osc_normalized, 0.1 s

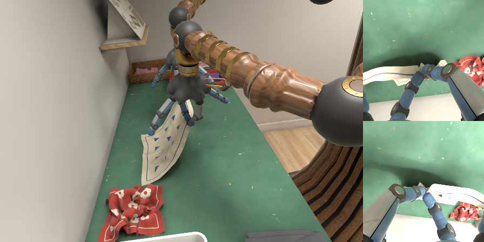R 682 -135 216, 6 13 -99, 42 90 14, 0, tips 0 -9 178, 140 0 161, 0 11 178, -141 0 161. L 679 107 215, 6 -12 -99, -44 89 -14, 0, tips 0 10 179, 153 0 151, 2 -9 175, -140 0 160. Base. Camera 708 800 644, 0 -85 -52, -99 7 -10

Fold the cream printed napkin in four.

[-0.001, 0.001, 0.070, 0.000, 0.000, 0.000, 1.00, 0.000, 0.000, 0.000, 0.000, 0.000, 0.000, 0.000, 0.000, 0.000, 0.000, 0.000, 0.000, -0.001, 0.003, 0.071, 0.000, 0.000, 0.000, 1.00, 0.000, 0.000, 0.000, 0.000, 0.000, 0.000, 0.000, 0.000, 0.000, 0.000, 0.000, 0.000, 0.000, 0.000, 0.000]
